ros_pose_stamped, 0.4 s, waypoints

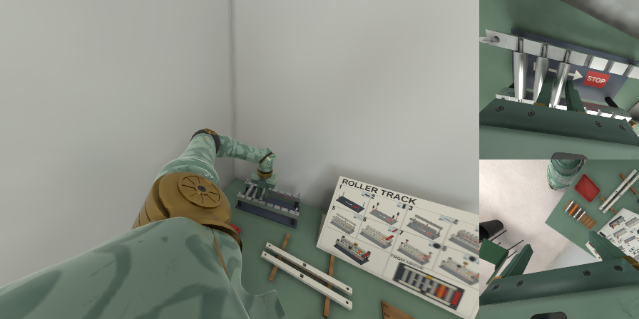R 379 -161 1356, 0 0 -100, 0 100 0, 110. L 369 603 880, 0 0 -100, 74 -67 0, 25. Base. Head 72 32. Camera 79 85 1442, 27 81 -53, 95 -31 0
right_pose: {position: {x: 0.3790, y: -0.1607, z: 1.3556}, orientation: {x: 0.000, y: 1.000, z: 0.000, w: 0.000}}
right_gripper: {position: 0.1100}
left_pose: {position: {x: 0.3687, y: 0.6027, z: 0.8803}, orientation: {x: 0.914, y: 0.405, z: -0.001, w: 0.001}}
left_gripper: {position: 0.0249}
base: {forward: 0.0000, left: 0.0000, turn_left: 0.000}
head: {pan: 1.252, tilt: 0.553}

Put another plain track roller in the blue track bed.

right_pose: {position: {x: 0.3791, y: -0.1607, z: 1.3556}, orientation: {x: 0.000, y: 1.000, z: 0.000, w: 0.000}}
left_pose: {position: {x: 0.3730, y: 0.5777, z: 0.9119}, orientation: {x: 0.928, y: 0.373, z: -0.001, w: 0.002}}
base: {forward: -0.0001, left: 0.0000, turn_left: 0.000}
head: {pan: 1.251, tilt: 0.553}
